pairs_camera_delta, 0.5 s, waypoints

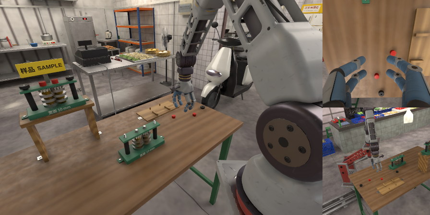R 119 -8 855, 2 87 49, -64 -36 68, 48, tips 19 -32 147, 18 32 147, -18 32 147, -18 -32 147. Base. Camera 516, -2 -87 -49

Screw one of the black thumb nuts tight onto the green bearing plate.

position x=+133 y=-25 z=+139 rotation rx=+0.3 ry=+0.6 rz=+0.0 grip=-1 thumb thumb_x=+0 thumb_y=+0 thumb_z=+0 index index_x=+0 index_y=+0 index_z=+0 middle middle_x=+0 middle_y=+0 middle_z=+0 ring ring_x=+0 ring_y=+0 ring_z=+0
